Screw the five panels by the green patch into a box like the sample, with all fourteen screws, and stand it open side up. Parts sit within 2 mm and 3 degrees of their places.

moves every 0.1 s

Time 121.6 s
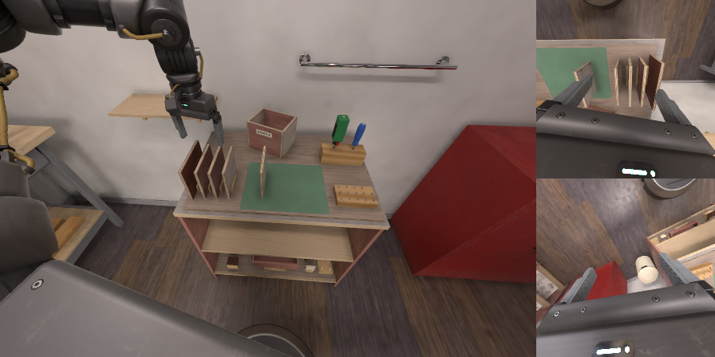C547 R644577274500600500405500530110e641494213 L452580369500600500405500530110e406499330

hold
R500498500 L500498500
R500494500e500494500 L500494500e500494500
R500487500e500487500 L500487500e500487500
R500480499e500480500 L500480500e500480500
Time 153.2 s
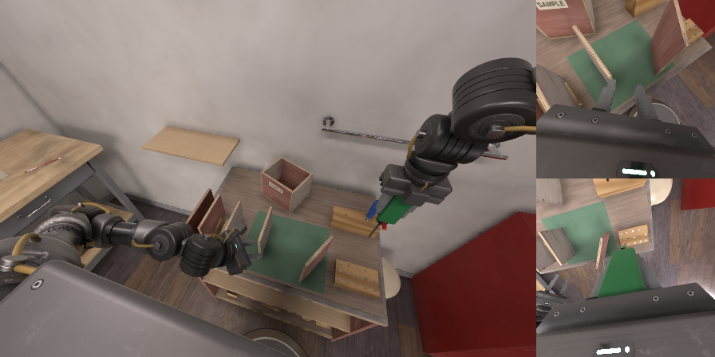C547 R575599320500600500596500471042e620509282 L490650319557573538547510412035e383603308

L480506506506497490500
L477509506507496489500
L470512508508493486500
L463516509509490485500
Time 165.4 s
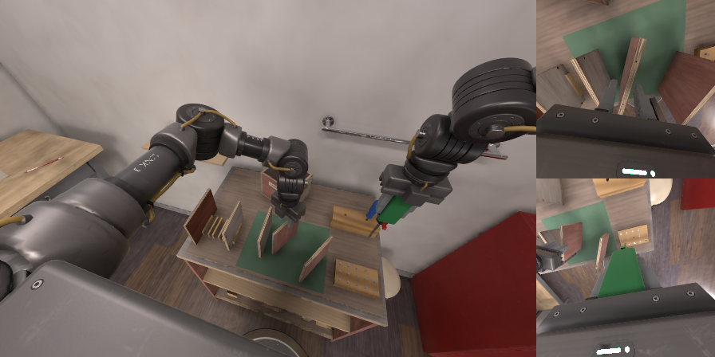C547 R575599320500600500596501471042e619509282 L515651346500600500570500429030e461559348

L465470507499492500500e467469509
L453481509499488500500e454479507
R498498500 L446489511500485500500
L442501509500484500500
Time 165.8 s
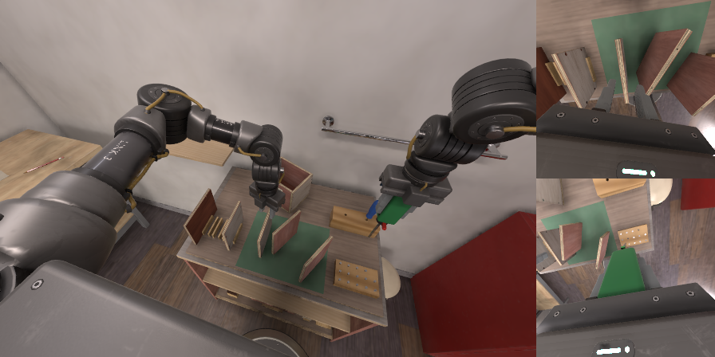C547 R575599320500600500596500471042e620509282 L496644350500600500582500442035e444550350

L442506509500483500500
L443513507499483500500
L446517505500484500500
L452519503500486500500
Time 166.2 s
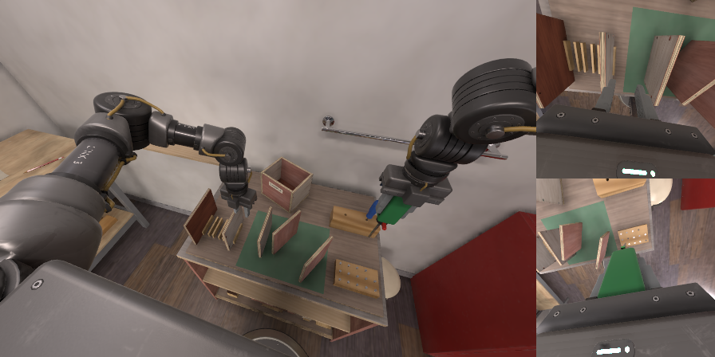C547 R575599320500600500596501471042e620509282 L474649352501600500593500462035e421553349

L460518502500489501500
L474513500500493501500
L487507499500497500500
L496503499500499500500
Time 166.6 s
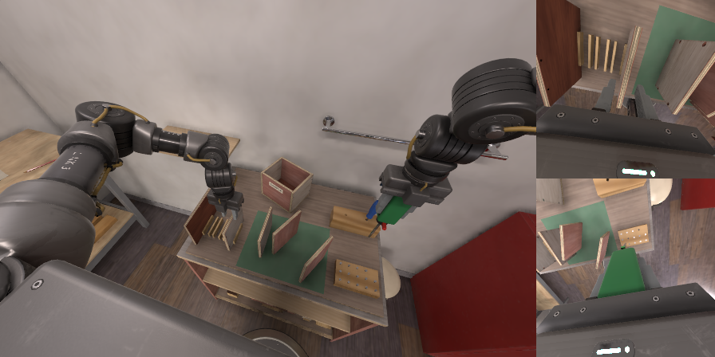C547 R575599320500600500596500471042e620509282 L464654352500600500596500471035e411556346

hold
hold
hold
hold
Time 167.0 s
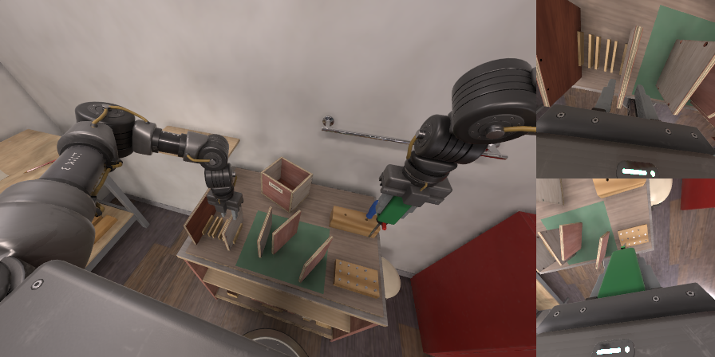C547 R575599320500600500596500471042e620509282 L464654353500600500596500471035e411557346

R496504495 L500502500
R492512490 L500507499
R487526484 L500516499
R483538480 L500524499e505513500
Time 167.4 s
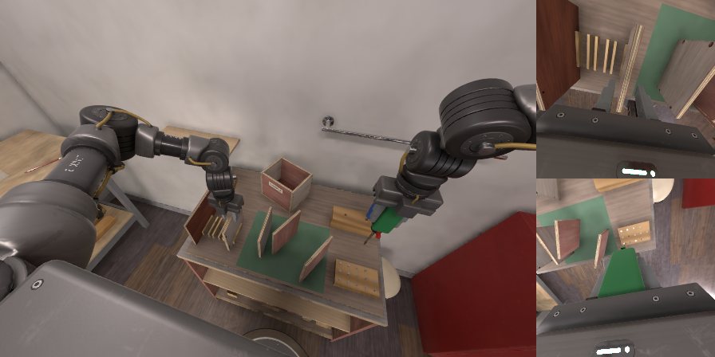C547 R571606315500600501596500471042e619512284 L464659353500600500596500471035e412559346

R483548479 L500530499e507516500
R485553482 L500530500500500500465
R489556486 L500524500
R491557489e493544517 L500515500
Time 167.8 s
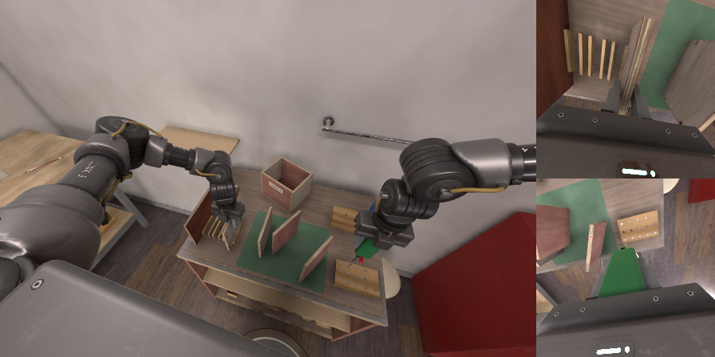C547 R566629309500600500596500471042e617528291 L464669352500600500596500471012e414565346

R495554492e493542513 L500507500
R496550494e493539510
R498538497
R499523500 L500504499500500499500
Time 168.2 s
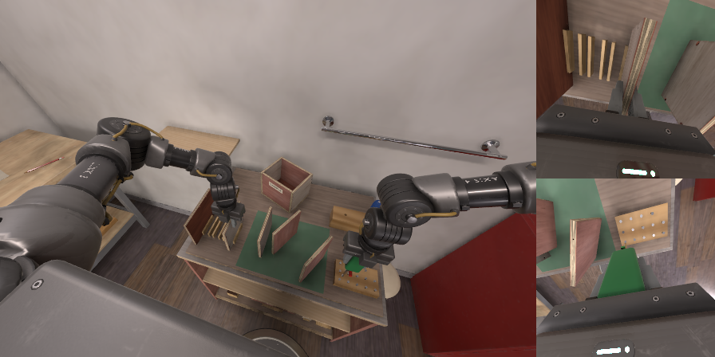C547 R564647307500600500596500471042e614544296 L464670353499600500596501471011e415566346

R499510500
hold
R500499501
hold
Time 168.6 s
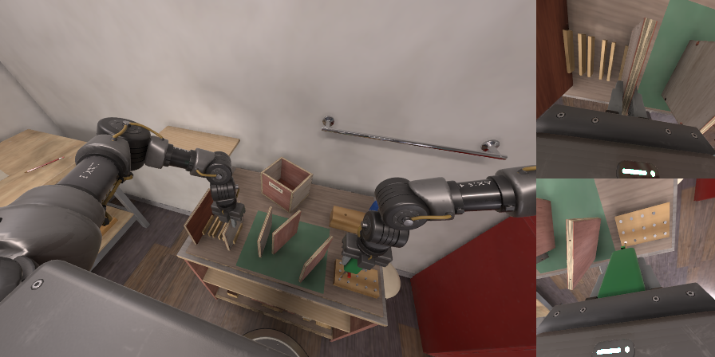C547 R564649307500600501596500471042e614546297 L464670353500600500596500471011e415566346

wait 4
R500499501
hold
hold
hold
L500501499
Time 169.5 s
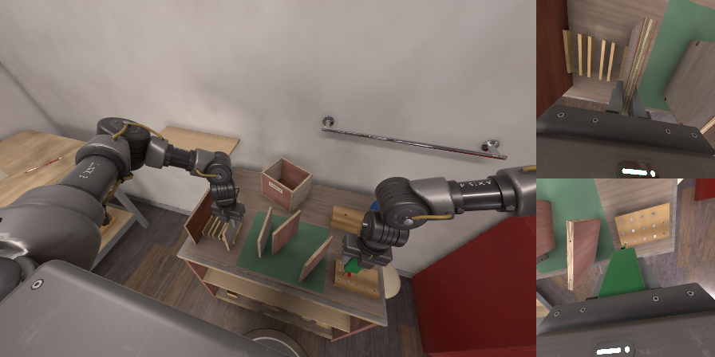C547 R564649307500600500596501471042e614546296 L464670353500600500596500471011e415566346

L500497499
L500484499
L500471499
L500465499
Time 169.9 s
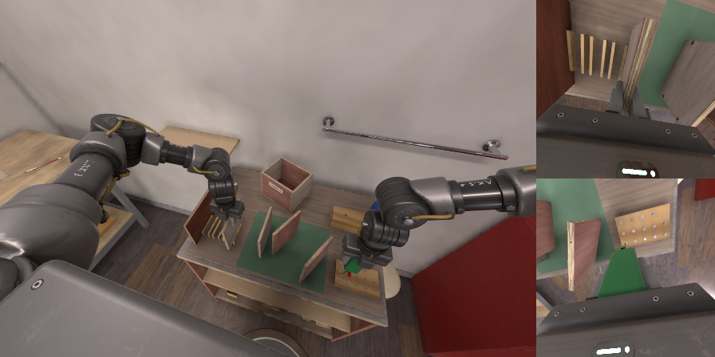C547 R564649307500600500596500471042e615546296 L464664352500600500596500471011e413563345

L500468499
L500478500
L500490500
hold
